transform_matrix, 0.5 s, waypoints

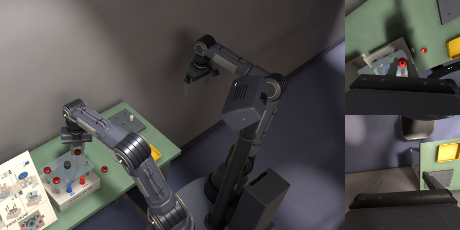R 396 -243 256, 0 0 -100, 0 100 0, 110. L 477 304 146, 0 -1 -100, -49 -87 0, 25. Base. Camera -464 889 1479, 46 -54 -71, -67 -73 12
right matrix: -1.000 0.002 -0.002 0.396 0.002 1.000 -0.001 -0.243 0.002 -0.001 -1.000 0.256; gripper: 0.110
left matrix: 0.869 -0.495 0.000 0.477 -0.495 -0.869 -0.005 0.304 0.003 0.004 -1.000 0.146; gripper: 0.025
base: 0.000 0.000 0.000

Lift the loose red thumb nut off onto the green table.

left matrix: 0.869 -0.495 -0.001 0.478 -0.495 -0.869 -0.005 0.305 0.002 0.005 -1.000 0.146; gripper: 0.040
